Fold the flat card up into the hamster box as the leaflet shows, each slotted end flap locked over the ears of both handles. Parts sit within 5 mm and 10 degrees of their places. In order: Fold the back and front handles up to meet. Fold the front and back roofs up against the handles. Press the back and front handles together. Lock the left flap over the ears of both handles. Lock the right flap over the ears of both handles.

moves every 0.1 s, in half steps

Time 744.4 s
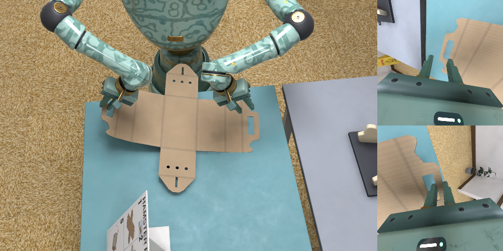C557 R419838490440580502420440503015e392760518 L536840486549587499413549504034e576775517

R472560503498500464500 L518532501500500534500e561554547
R476562501498500464500 L518534501500500534500
R480560501498500462500 L518534501502500534500
R484560503498500462500 L516534501502500534500
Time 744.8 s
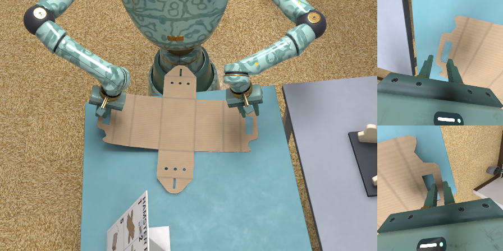C557 R413852491467594502406467503015e375771526 L541848486522598500403522504034e588785527

R488556503498500462500 L516532501502500534500
R492548502498500468500 L514524501499500528500
R496538500497500474500 L510514499499500518500
R498524500497500482500 L506508500499500510500
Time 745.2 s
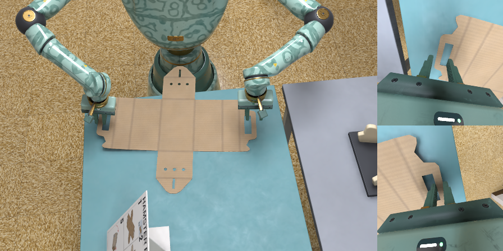C557 R412863491490599500401490503015e366780534 L544854486502600500400502504034e595789536

R498510500 L502502500500500504500
R500500500500500498500
hold
hold
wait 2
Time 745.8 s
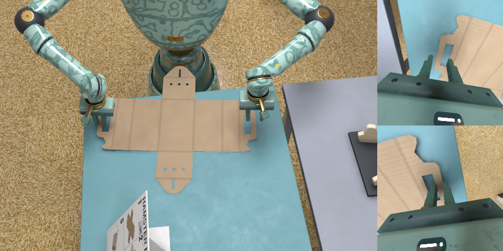C557 R411864491494600500400494504015e365781535 L544854486500600500400500504034e595789536

R502500502 L498500504
hold
L500498502
hold
